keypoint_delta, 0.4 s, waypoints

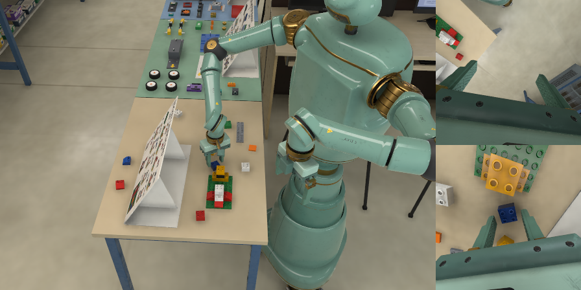R -6 1176 1105, 0 100 1, -89 0 -46, 47. L 204 838 701, 0 100 0, 47 0 -88, 110. Base. Camera 1213, 0 70 71, 100 0 0

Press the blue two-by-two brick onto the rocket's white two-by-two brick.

R501517500 L500500500 B500500500
